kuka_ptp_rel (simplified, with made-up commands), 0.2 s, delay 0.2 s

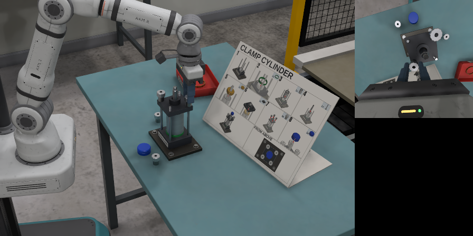R joints 13 15 91 0 74 157, 552 -115 190, 0 0 -100, -18 98 0, 25. Torso joints 390. Camera 336 -1386 1027, 12 81 -58, 99 -14 0

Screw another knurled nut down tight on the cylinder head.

PTP_REL {A1 -0.01, A2 0.00, A3 0.01, A4 -0.01, A5 -0.01, A6 0.24}
GRIP(15.4)
